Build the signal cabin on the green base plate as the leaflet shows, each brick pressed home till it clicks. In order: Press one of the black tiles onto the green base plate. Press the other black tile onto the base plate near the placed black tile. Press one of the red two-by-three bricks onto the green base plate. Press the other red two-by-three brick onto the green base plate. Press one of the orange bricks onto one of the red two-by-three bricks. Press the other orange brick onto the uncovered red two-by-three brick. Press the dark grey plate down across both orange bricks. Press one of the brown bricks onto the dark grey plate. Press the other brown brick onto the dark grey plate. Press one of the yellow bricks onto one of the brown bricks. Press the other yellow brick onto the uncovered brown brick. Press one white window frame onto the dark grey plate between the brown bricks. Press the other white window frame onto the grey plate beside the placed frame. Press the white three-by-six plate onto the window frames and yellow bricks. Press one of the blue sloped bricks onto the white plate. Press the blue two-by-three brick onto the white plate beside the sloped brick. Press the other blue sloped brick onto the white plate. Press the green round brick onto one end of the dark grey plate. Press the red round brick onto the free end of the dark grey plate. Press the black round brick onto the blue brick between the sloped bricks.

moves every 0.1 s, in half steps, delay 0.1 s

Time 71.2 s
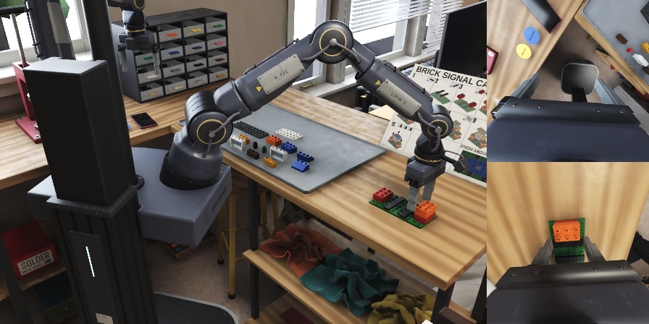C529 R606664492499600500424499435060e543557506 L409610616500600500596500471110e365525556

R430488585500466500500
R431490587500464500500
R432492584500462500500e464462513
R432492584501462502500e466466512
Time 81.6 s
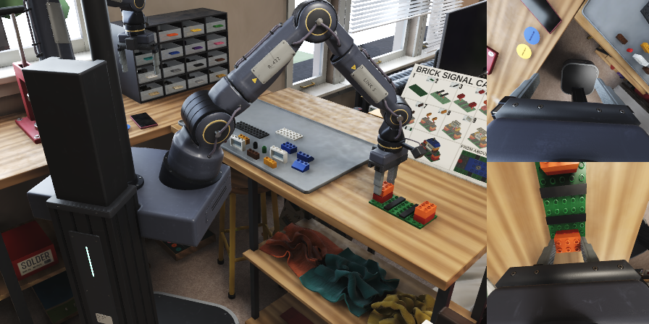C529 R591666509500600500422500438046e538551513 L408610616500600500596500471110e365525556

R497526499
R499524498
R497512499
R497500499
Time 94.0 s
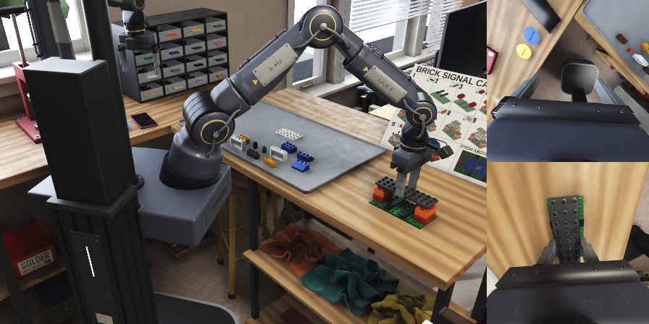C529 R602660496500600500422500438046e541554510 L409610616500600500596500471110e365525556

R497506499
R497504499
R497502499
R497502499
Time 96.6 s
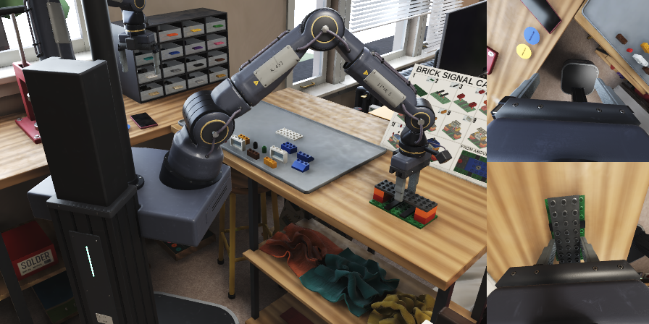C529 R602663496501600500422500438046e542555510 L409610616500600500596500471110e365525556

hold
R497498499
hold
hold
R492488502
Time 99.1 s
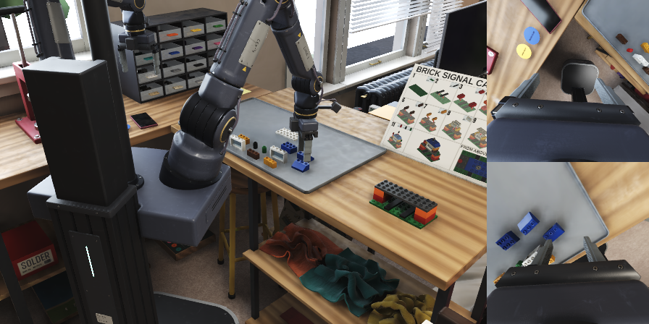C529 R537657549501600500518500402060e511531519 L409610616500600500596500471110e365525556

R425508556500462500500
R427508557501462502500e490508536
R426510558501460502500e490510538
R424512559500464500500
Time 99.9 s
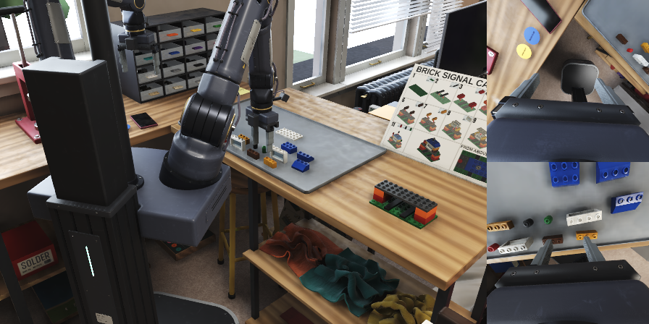C529 R508662572501600500561500421060e503534535 L408610616500600500596500471110e365525556

R475516517
R491508504
hold
hold
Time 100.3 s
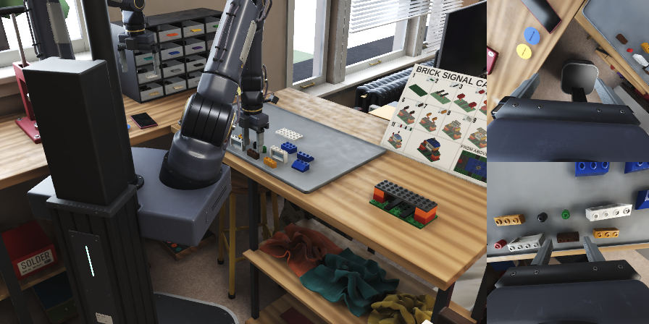C529 R502665577500600500562500422060e501537541 L408610616500600500596500471110e365525556

hold
R499500498
R499506498
R499518498
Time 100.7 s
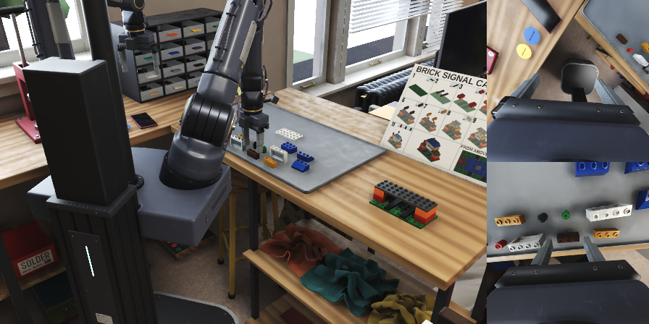C529 R502666577500600500562500422060e501537542 L408610616500600500596500471110e365525556

R501526497
R502528499
R502520499
R499510498
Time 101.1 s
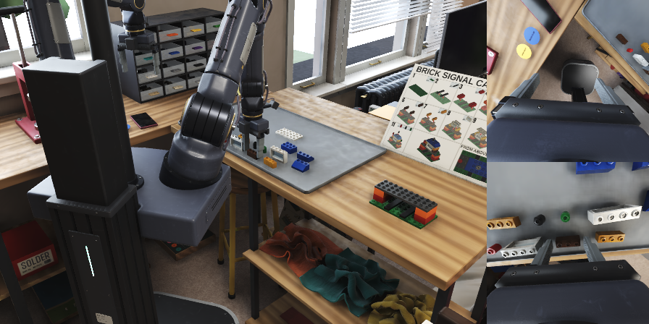C529 R502671577500600500562500422060e501540546 L408610616500600500596500471110e365525556

hold
hold
hold
R500500500500500500460
R500500500500500500460
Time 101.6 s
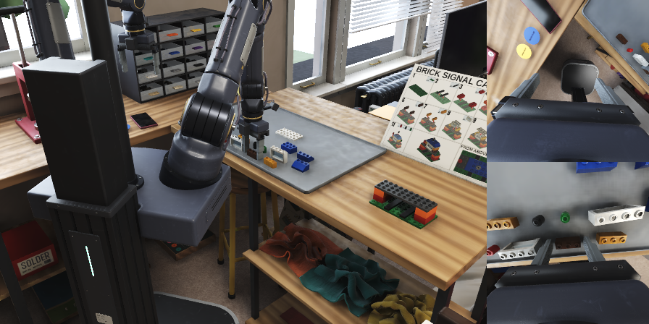C529 R502671577500600500562500422060e501540546 L408610616500600500596500471110e365525556

R499498498500500500460
hold
R499498498500500500460
R499500498500500500490
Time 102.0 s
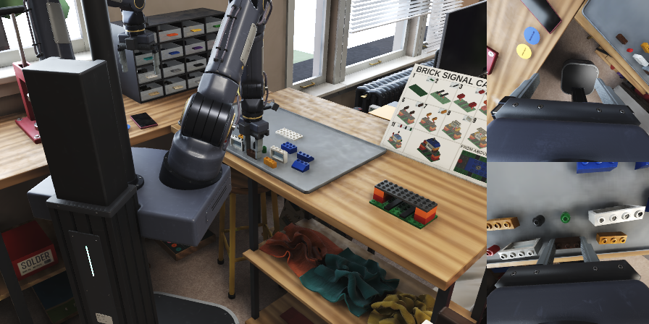C529 R502671577500600500562500422046e501540546 L408610616500600500596500471110e365525556

R501494497502500499490
R503482496502500499490
R515464486500502500500
R534450470500506500500
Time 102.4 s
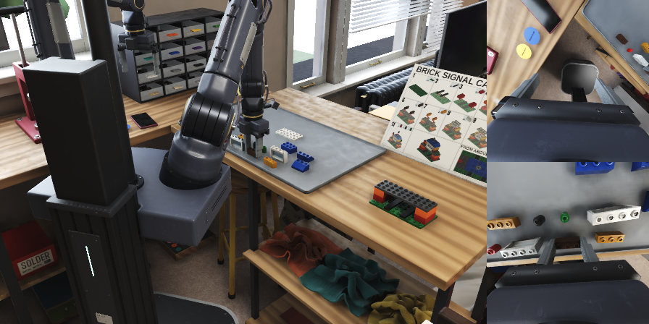C529 R503668576500600500562500421046e502538543 L408610616500600500596500471110e365525556

R553448453500516500500
R569454440500526500500
R577464434498534501500
R579470433500538500500
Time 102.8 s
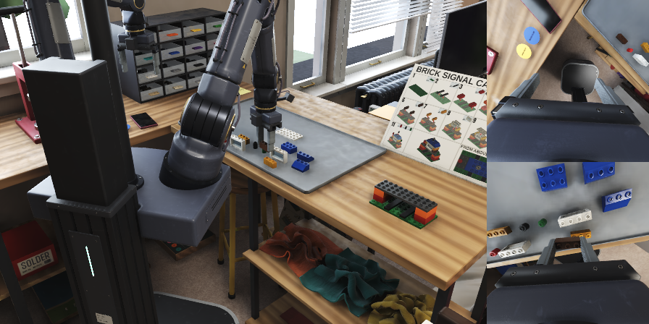C529 R514659566500600501551501414046e505533531 L408610616500600500596500471110e365525556

R577476434499538498500
R578480432499538498500
R579484433500538500500
R579486433500540500500
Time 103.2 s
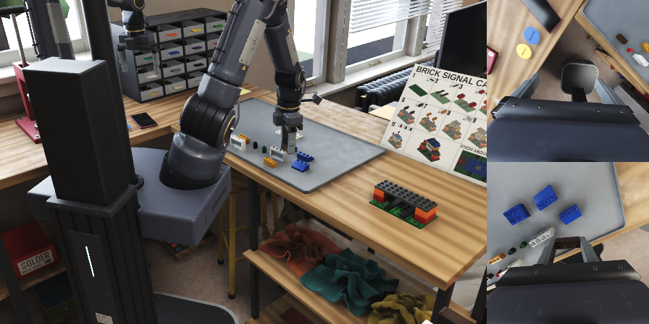C529 R533654551500600501522501402046e509530515 L408610616500600500596500471110e365525556

R579488433500540500500
R579490433499538498500
R580492431499538498500
R579494433500538500500
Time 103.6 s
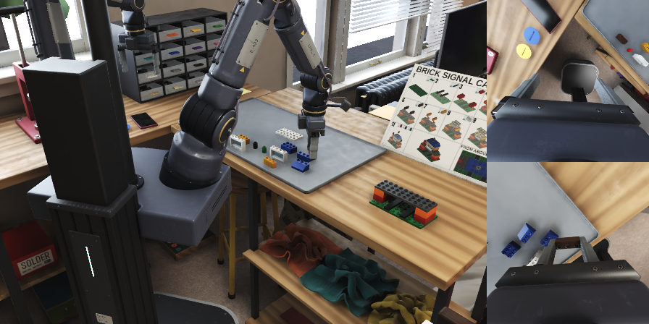C529 R549652537500600500494500400046e512530510 L409610616500600500596500471110e365525556

R581494432500540500500
R579496433500538500500
R580496431500538500500
R578498432499538498500
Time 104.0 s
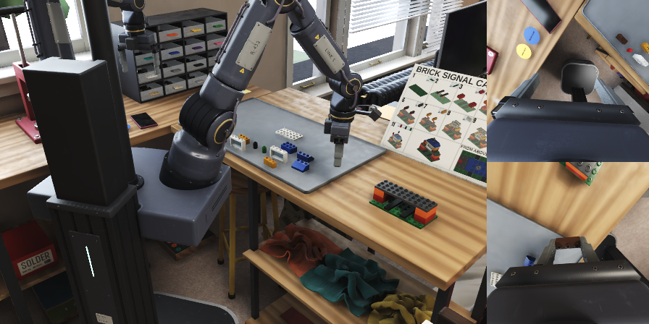C529 R566652523499600501466500406046e518533510 L409610616500600500596500471110e365525556

R579500433499540498500
R577502434500540500500
R580502431500538500500
R578502432499538498500
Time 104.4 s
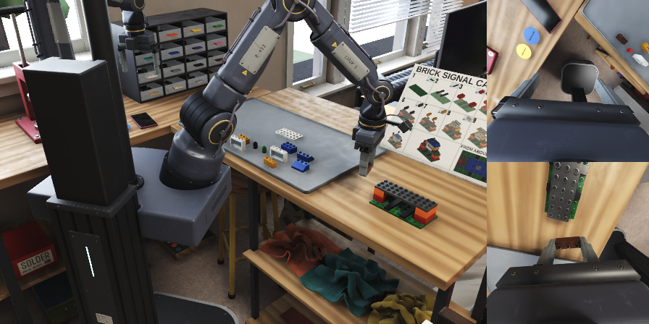C529 R583652509500600500441500419046e526539511 L409610616500600500596500471110e365525556

R579504433499536498500
R581508432500534500500
R578510432500528500500
R567512441499516498500
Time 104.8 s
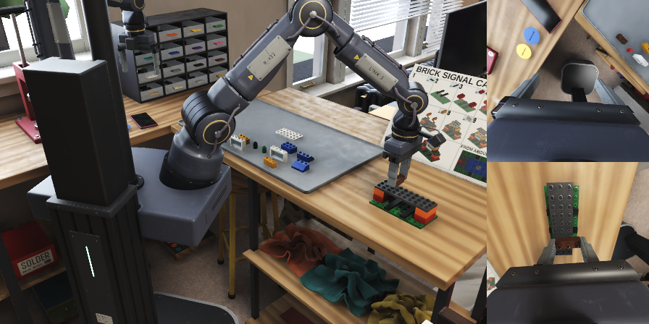C529 R598654497499600500424499434046e535547510 L409610616500600500596500471110e365525556

R548512457
R531514472
R515510486502500499500
hold
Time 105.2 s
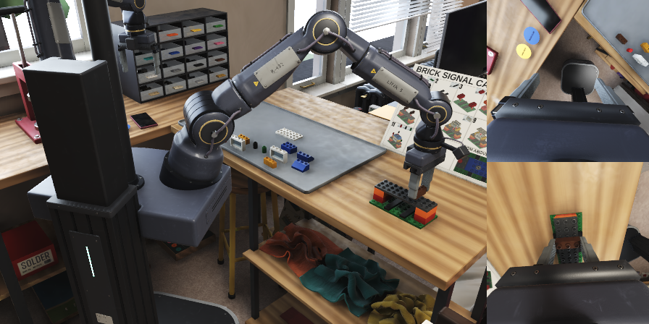C529 R608657489500600500422500438046e543557508 L409610616500600500596500471110e365525556

R498500496
hold
R497498499
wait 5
R497500499
R497504499
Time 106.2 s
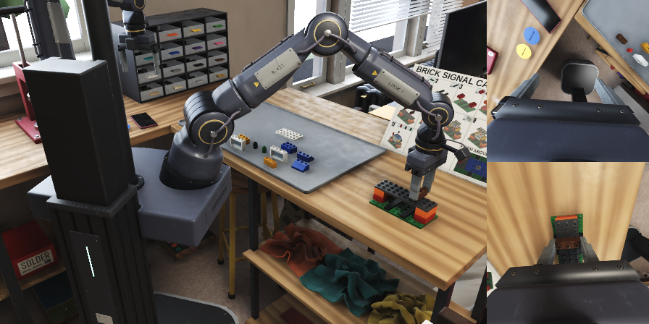C529 R608657489500600500422500438046e544558507 L409610616500600500596500471110e365525556

R497506499
hold
R497502499
hold
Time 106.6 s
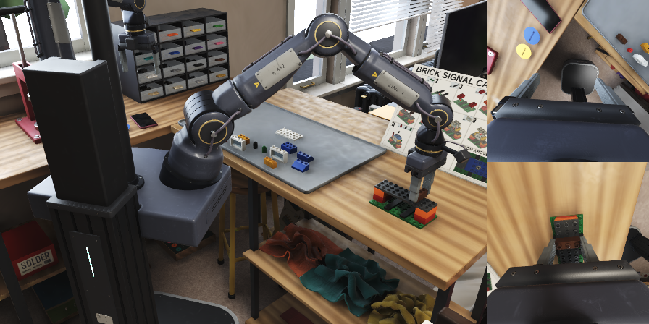C529 R608658489500600500422500438046e544558507 L409610616500600500596500471110e365525556

R499502498
R499502498
R497508499
R497514499
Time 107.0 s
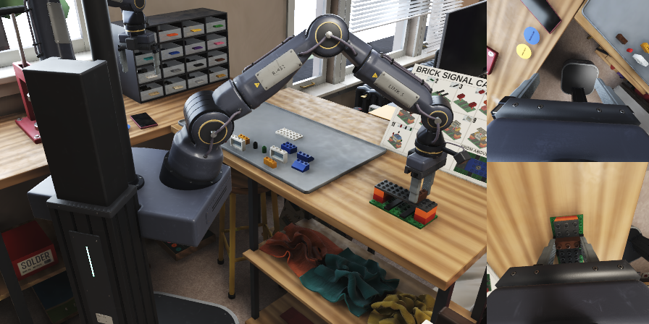C529 R608659489500600500422500438046e544559507 L409610616500600500596500471110e365525556

R497518499
R497518499
hold
R497516499500500500500
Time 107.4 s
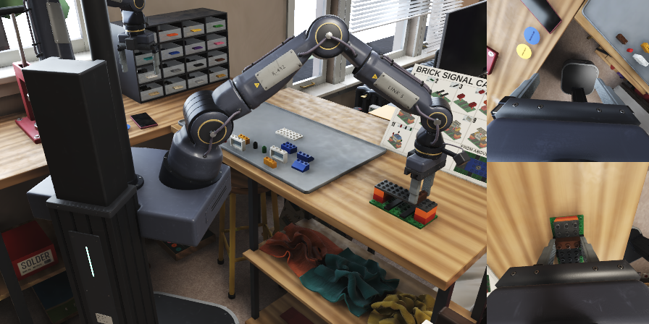C529 R608660489500600500422500438046e545559507 L408610616500600500596500471110e365525556

R497508499
R497500499
R497498499
hold
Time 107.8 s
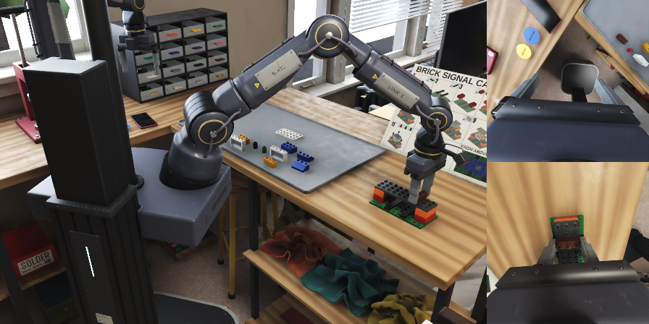C529 R608660489500600500422500438046e544559507 L409610616500600500596500471110e365526556

hold
hold
R497498499500500500514
hold
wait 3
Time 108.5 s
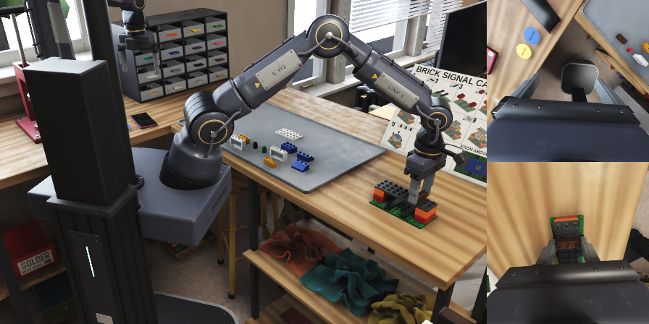C529 R608660489500600500422500438056e544559507 L409610616500600500596500471110e365525556

hold
R496496502
R490492507
R479486517
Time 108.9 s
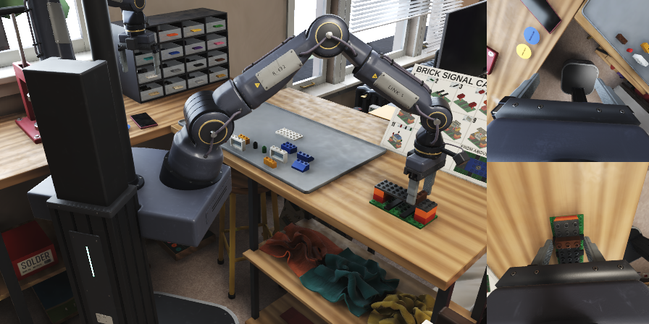C529 R607660489500600500422500438060e544558508 L409610616500600500596500471110e365525556

R457482536500498500500
R437482554500494500500
R420484569500486500500
R415488576500478500500
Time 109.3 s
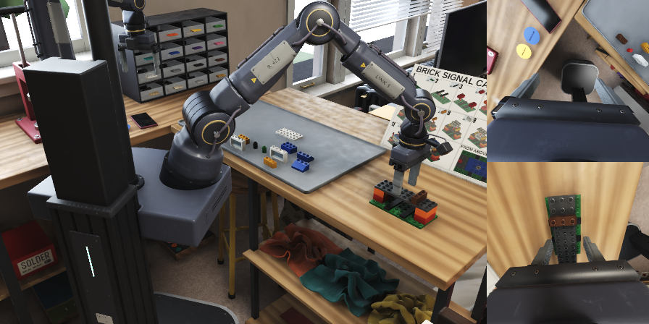C529 R598657498500600500423500436060e539552510 L409610616500600500596500471110e365525556

R412490580500470500500
R413490577500468500500
R413492577500468500500
R415494576500468500500
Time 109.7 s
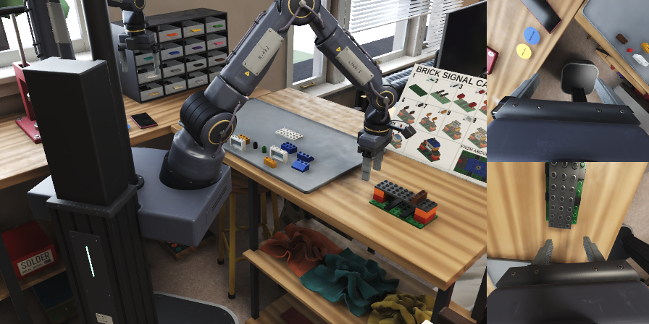C529 R578655516501600500441500420060e525539514 L409610616500600500596500471110e365525556

R412496580501466502500
R411496578501466502500
R413496577500468500500
R415496576500468500500
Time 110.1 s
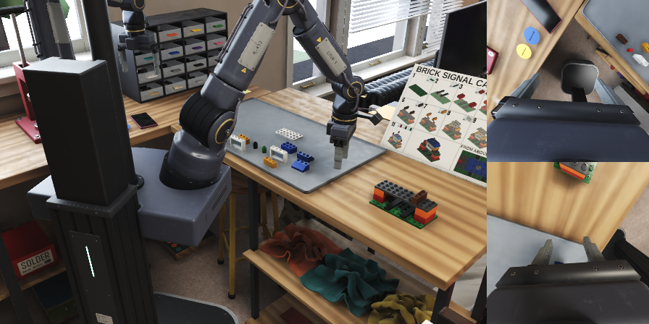C529 R561654533500600500462500408060e516533515 L409610616500600500596500471110e365525556

R412496580500466500500
R413498577500466500500
R413498577500468500500
R414500579501468502500
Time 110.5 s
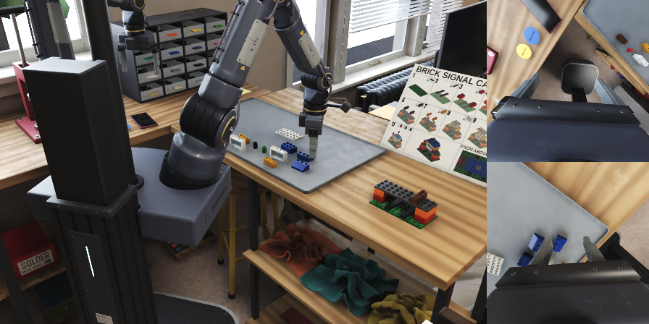C529 R543654550501600500485500401060e510531519 L409610616500600500596500471110e365525556

R412500580501466502500
R413500577500466500500
R411500578500466500500
R413502577501468502500
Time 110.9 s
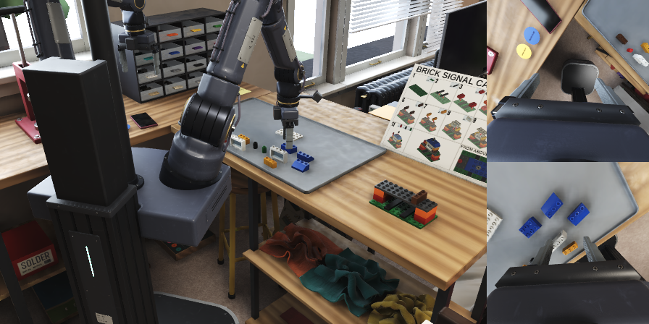C529 R525654566501600499509499400060e504531527 L409610616500600500596500471110e365525556

R415504576501468502500e478510546
R416504578502468499500e476512547
R416504578502466499500e471516550
R414504579501466502500
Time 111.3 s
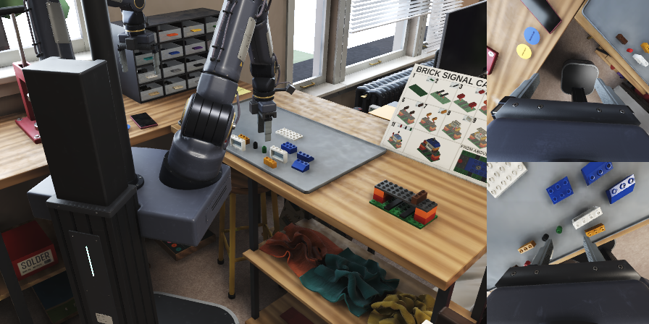C529 R510655581501600500529500404060e500532535 L409610616500600500596500471110e365525556

R413506577501466502500
R414506579500468500500
R414508579500468500500
R413510577500468500500
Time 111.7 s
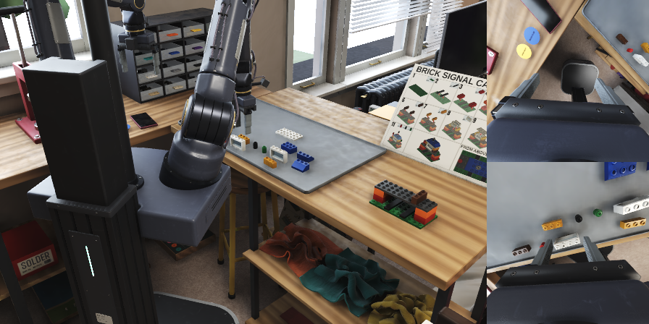C529 R489657600500600499554499416060e490539549 L408610616500600500596500471110e365525556

R416514576503472501500
R418518575503478501500
R427522566501486502500
R439524554500494500500
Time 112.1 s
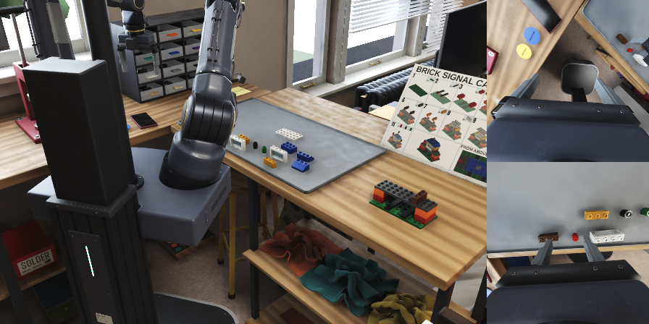C529 R474660614500600500566500425060e484545558 L408610616500600500596500471110e365525556

R461524534
R479520517
R494512505
hold
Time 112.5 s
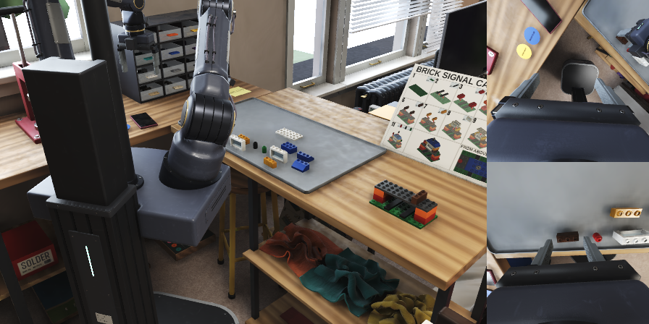C529 R467665621500600499567499426060e478552565 L408610616500600500596500471110e365525556

hold
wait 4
R503500496
hold
hold
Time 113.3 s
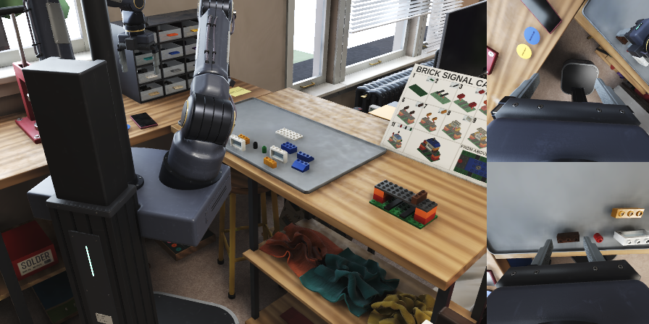C529 R467666620500600500567500426060e478552565 L408610616500600500596500471110e365525556

hold
R499510498
R501522497
R502528499
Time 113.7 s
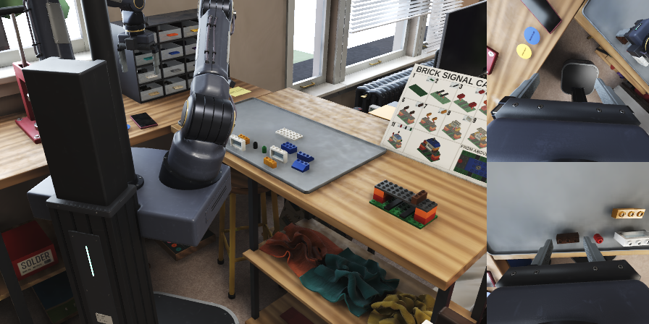C529 R467668620500600500567500426060e478553566 L408610616500600500596500471110e365525556

R502526499
R501516497
hold
hold
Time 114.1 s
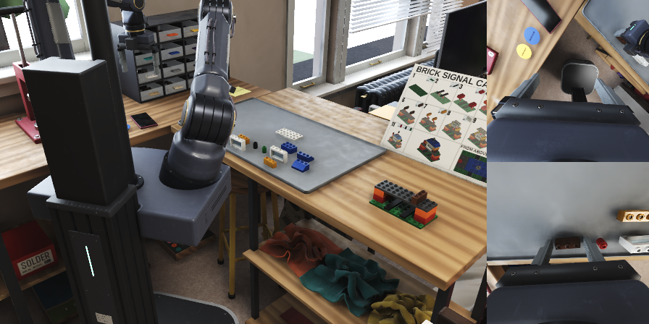C529 R467672620500600500567500426060e477556567 L408610616500600500596500471110e365525556

hold
R499498498500500500460
R499498498500500500460
R499498498500500500460
hold
R502500499501500502460
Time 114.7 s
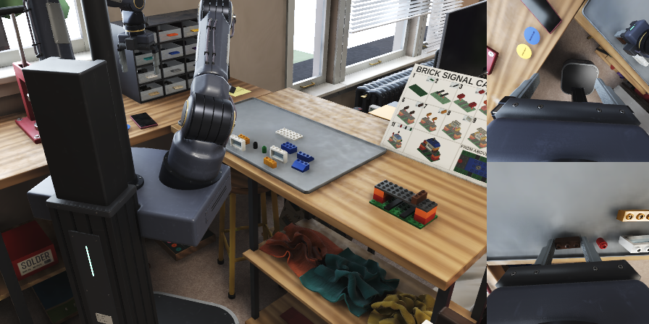C529 R467672620500600500567499426046e477556567 L408610616500600500596500471110e365525556

R502500499501500502490
R501496497500500500490
R501486497500500500490
R505472496
